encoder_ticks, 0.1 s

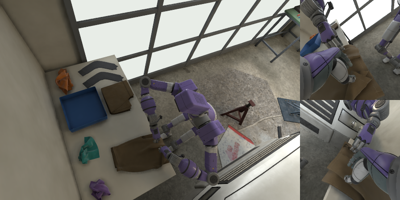R joints 120 43 -107 125 81 -36 -2, 380 6 52, 1 6 -100, 9 99 6, 32, tips 15 23 124, 21 70 126, 4 70 125, -13 71 122. L joints 68 62 -44 127 89 -73 -36, 374 153 51, 0 7 -100, -3 100 7, 32, tips 15 -23 124, 21 -70 125, 4 -70 125, -13 -71 122. Torso joints 367. Base. Camera 790 240 1469, -33 -36 -87, -88 45 15
3416,2532,826,3467,2966,1644,2021,32,15,23,124,21,70,126,4,70,125,-13,71,122,2818,2749,1552,3492,3056,1214,1643,32,15,-23,124,21,-70,125,4,-70,125,-13,-71,122,367,0,0,2048

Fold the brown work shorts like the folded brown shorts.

3399,2531,820,3460,2948,1652,2020,32,15,23,124,21,71,125,4,70,125,-13,72,122,2808,2744,1546,3481,3046,1222,1632,32,15,-23,124,21,-70,125,4,-70,125,-13,-71,122,367,0,0,2048
